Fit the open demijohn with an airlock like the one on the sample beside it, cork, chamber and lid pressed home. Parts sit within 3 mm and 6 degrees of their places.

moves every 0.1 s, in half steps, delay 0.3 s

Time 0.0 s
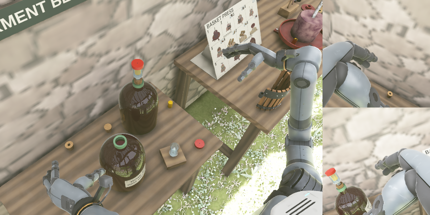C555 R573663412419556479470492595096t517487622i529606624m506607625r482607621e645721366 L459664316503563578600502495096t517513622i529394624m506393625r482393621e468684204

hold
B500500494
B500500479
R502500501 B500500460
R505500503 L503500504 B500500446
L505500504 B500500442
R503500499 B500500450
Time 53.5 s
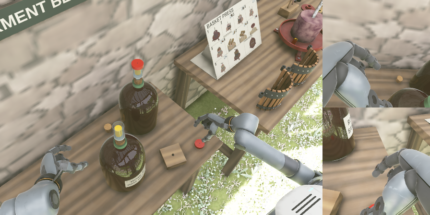C555 R561752395447582478476510596041t517507624i527585625m506544575r487540567e664739332 L448689336549569553580487442041t516493624i527415625m506456575r487460567e463695219

R510508499
hold
hold
hold
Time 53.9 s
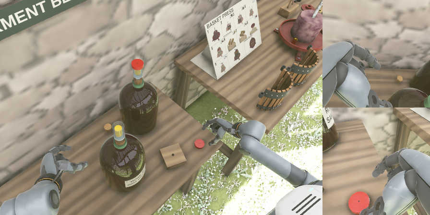C555 R569759396444581482483511598041t517507624i527585625m506544575r487540567e668740323 L448689336549569553580487442041t516493624i527415625m506456575r487460567e463695219

hold
R497506498t500503500i500496500
R492516495
R485526490t500503500
R480532490t500503500
R480534490t500501500i500496500
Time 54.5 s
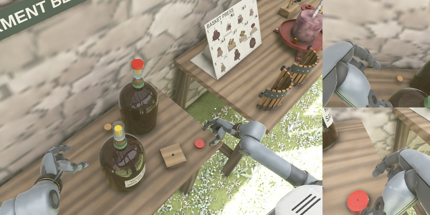C555 R569760396445581482484511598040t517507624i527585625m506544575r487540567e668740323 L448689336549569553581487442041t516493624i527415625m506456575r487460567e463695219

R482532491i500499500
R485524493t500501500i500498500
R491518496i500501500
R496510500i500501500
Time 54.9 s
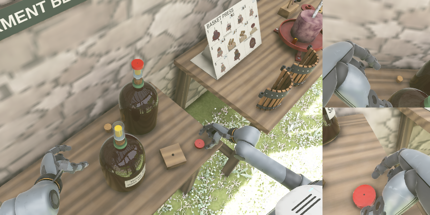C555 R565767393445581482483511598035t517511624i527581625m506544575r487540567e665743321 L448689336549569553581487442041t516493624i527415625m506456575r487460567e463695219

R498506499
Ri500501500
hold
Ri500501500
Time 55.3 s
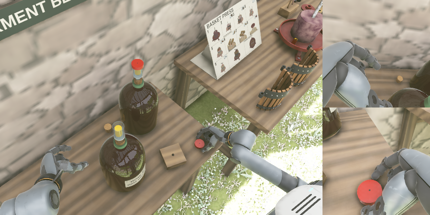C555 R563771393445581482484511598034t517511624i527580625m506544575r487540567e663744320 L448689336549569553581487442041t516493624i527415625m506456575r487460567e463695219

hold
Rt500502500i500498500
R498502499t500505500i500495500
R497502498
Rt500504500i500495500
Rt500504500i500495500
Ri500495500
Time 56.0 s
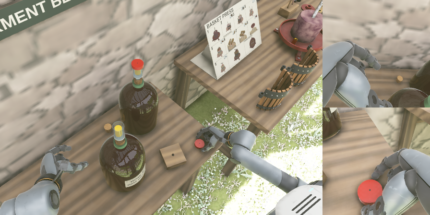C555 R563771393444581482484510598032t517513624i527580625m506544575r487540567e663744320 L448689336549569553581487442041t516493624i527415625m506456575r487460567e463695219

Rt500504500i500495500
R498494499t500502499i500497499
R497486498t500506499i499493499m500500498r500500498
R488470497t501510498i499490498m500500497r500500497
